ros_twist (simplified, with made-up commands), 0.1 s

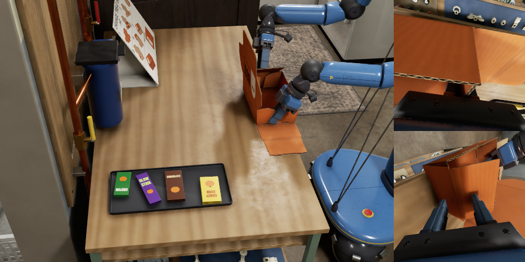R 554 -121 871, 21 73 -65, -1 66 75, 51. L 561 105 802, 48 -1 -88, 1 100 0, 7. Base. Camera 992 1335 1822, -10 -76 -65, -99 12 1

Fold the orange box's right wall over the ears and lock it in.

right_twist: {linear: {x: -0.005, y: 0.041, z: -0.013}, angular: {x: -1.08, y: -0.10, z: -0.09}}
right_gripper: {position: 0.052}
left_twist: {linear: {x: 0.000, y: 0.000, z: 0.000}, angular: {x: 0.00, y: 0.00, z: 0.00}}
left_gripper: {position: 0.000}
cmd_vel: {linear: {x: 0.000, y: 0.000}, angular: {z: 0.00}}
